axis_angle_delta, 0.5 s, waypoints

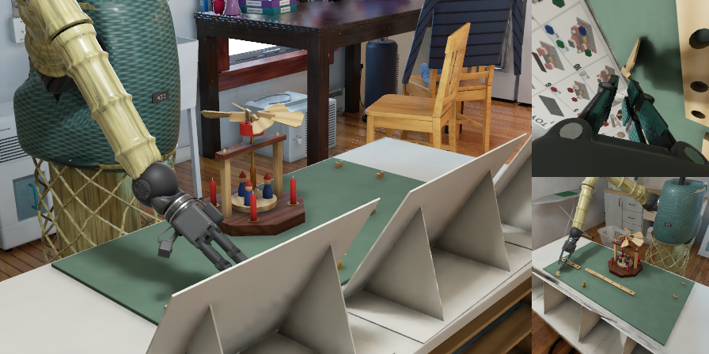R 915 -473 79, 81 11 -58, -48 70 -53, 18. Base. Camera 1743 -1377 702, -61 72 -34, 77 64 -2

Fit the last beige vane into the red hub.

position: 0.3 -1.8 -3.0; rotation: 0.95 0.33 -0.01 0.5
